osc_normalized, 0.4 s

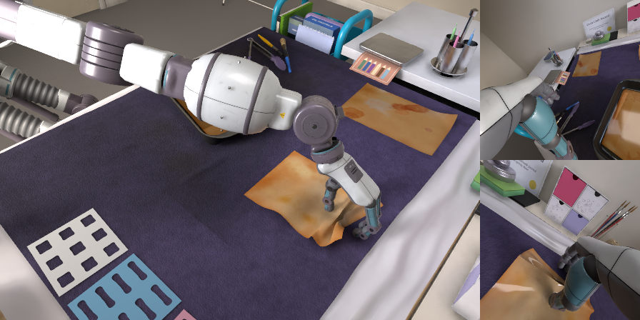R 1023 -697 766, 0 1 -100, 71 -70 0, 62, tips 21 17 154, 30 99 155, 5 99 155. L 775 -35 1041, 0 0 -100, -100 0 0, 119, tips 22 14 152, 30 -130 154, 6 -130 154. Camera 750 -1196 1438, 4 71 -70, 100 -3 3

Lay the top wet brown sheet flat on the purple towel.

[0.026, -0.030, 0.014, 0.000, 0.000, 0.000, -0.05, 0.000, 0.000, 0.000, 0.000, 0.000, 0.000, 0.000, 0.000, 0.000, -0.001, -0.005, 0.000, 0.000, 0.000, 0.000, -1.00, 0.000, 0.000, 0.000, 0.000, 0.000, 0.000, 0.000, 0.000, 0.000]
